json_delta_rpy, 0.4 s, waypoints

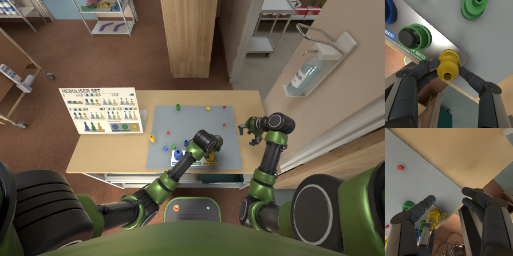R 455 -289 988, 1 0 -100, -72 -70 -1, 51, tips 0 -35 145, 12 33 146, -12 33 147. L 402 -102 910, -1 4 -100, 54 -84 -4, 34, tips 0 26 146, 12 -25 147, -12 -26 147. Base. Head 0 60. Camera 99 -1 1711, 50 0 -87, 0 -100 0

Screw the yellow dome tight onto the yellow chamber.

{"right": {"position": {"x": -0.1, "y": -0.1, "z": -0.1}, "thumb": {"thumb_x": 0.0, "thumb_y": -0.1, "thumb_z": 0.0}, "index": {"index_x": 0.0, "index_y": -0.4, "index_z": 0.0}, "middle": {"middle_x": 0.0, "middle_y": -0.2, "middle_z": 0.1}}, "left": {"position": {"x": -0.1, "y": -0.1, "z": -0.4}, "grip": 0.13, "thumb": {"thumb_x": 0.0, "thumb_y": -26.7, "thumb_z": -11.7}, "index": {"index_x": 0.0, "index_y": 21.5, "index_z": -7.8}, "middle": {"middle_x": 0.0, "middle_y": 21.5, "middle_z": -7.5}}, "base": {"forward": 0.0, "left": -0.2, "turn_left": 0.0}, "head": {"pan": -0.1, "tilt": 0.0}}
